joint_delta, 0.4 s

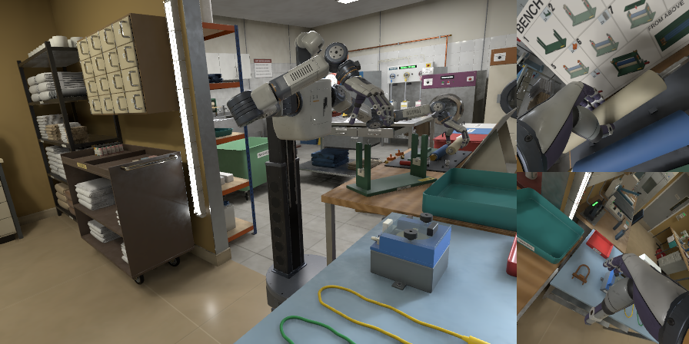R joints 89 72 -63 114 -104 86 -140, 518 -339 325, 0 0 -100, 100 0 0, 96, tips 15 -12 123, 21 106 124, 4 106 125, -13 107 122, -28 104 102. L joints 26 58 -3 65 67 -65 -23, 565 619 74, 0 0 -100, -100 2 0, 38, tips 17 -20 124, 20 -73 125, 4 -73 125, -13 -73 122, -28 -88 110. Torso joints 731. Base. Camera 925 -1263 444, -67 69 -26, 73 68 -8

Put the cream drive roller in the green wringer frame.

R500502500501501499500500t500500500 L533514488538575400387485t500460484i500523494m501512496r500506498l500500500 B500500500
